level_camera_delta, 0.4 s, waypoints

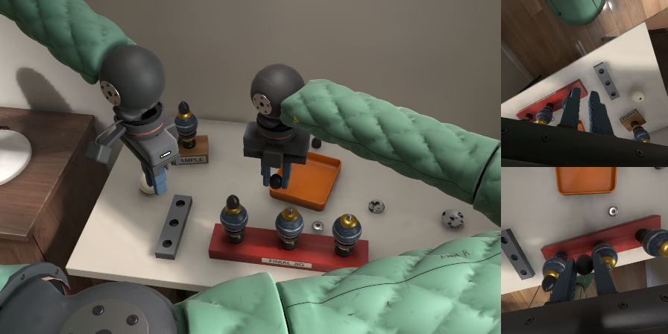R 31 732 682, 0 100 0, 98 0 -21, 24. L -168 631 586, 0 100 0, -62 0 79, 14. Base. Camera 913, -2 71 70, 100 2 0

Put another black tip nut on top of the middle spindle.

R530501472500496499490 L500500500 B500500500
